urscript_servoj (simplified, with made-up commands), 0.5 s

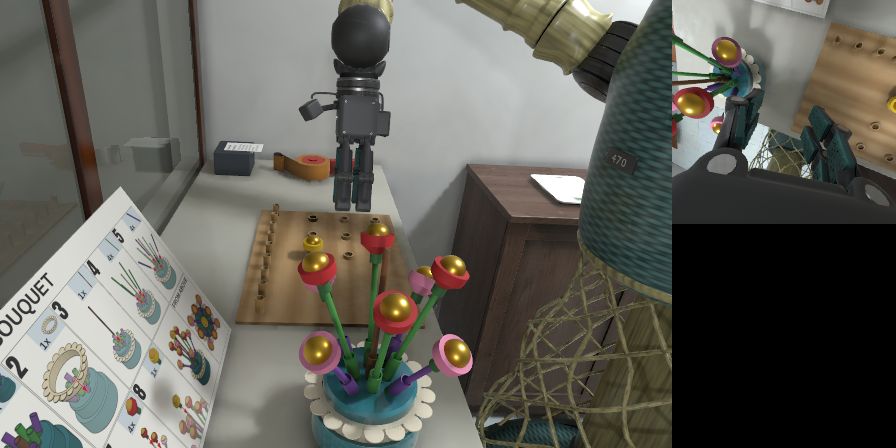R joints 121 38 59 121 -72 -54 80, 621 -33 1038, 4 26 -97, -13 -96 -26, 60. Torso joints 677. Base. Camera 778 610 1324, -18 -87 -45, -98 17 6
servoj([2.1045, 0.6565, 1.0240, 2.1090, -1.2545, -0.9391, 1.4049])
rq_move(117)
set_torso([0.677])
set_base([0.000, 0.000, 0.0000])

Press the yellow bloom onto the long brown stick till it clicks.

servoj([2.0992, 0.7595, 0.8854, 2.1091, -1.3515, -1.0230, 1.3023])
set_base([0.000, 0.000, 0.0002])
